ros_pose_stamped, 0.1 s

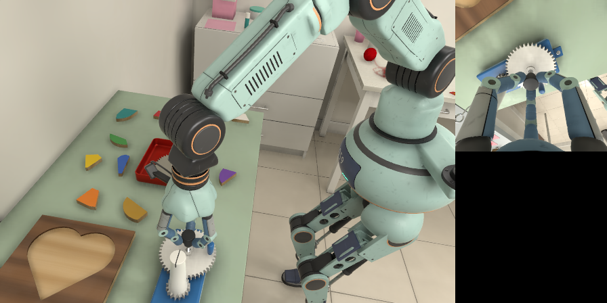R 494 342 87, 0 1 -100, -91 -42 -1, 21, tips 0 -19 146, 16 9 146, -16 9 146. Base. Camera 470 730 606, -6 -78 -62, -100 1 9
pose: {position: {x: 0.4945, y: 0.3417, z: 0.0871}, orientation: {x: -0.842, y: 0.539, z: 0.000, w: 0.003}}
gripper: {position: 0.0214}
thumb: {thumb_x: 0.0000, thumb_y: -0.0188, thumb_z: 0.1464}
index: {index_x: 0.0160, index_y: 0.0091, index_z: 0.1464}
middle: {middle_x: -0.0165, middle_y: 0.0092, middle_z: 0.1461}
base: {forward: 0.0000, left: 0.0000, turn_left: 0.000}

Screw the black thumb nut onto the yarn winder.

pose: {position: {x: 0.4945, y: 0.3416, z: 0.0856}, orientation: {x: -0.842, y: 0.540, z: 0.000, w: 0.004}}
gripper: {position: 0.0064}
thumb: {thumb_x: 0.0000, thumb_y: -0.0085, thumb_z: 0.1419}
index: {index_x: 0.0024, index_y: 0.0012, index_z: 0.1391}
middle: {middle_x: -0.0034, middle_y: 0.0021, middle_z: 0.1391}
base: {forward: 0.0000, left: 0.0001, turn_left: 0.000}
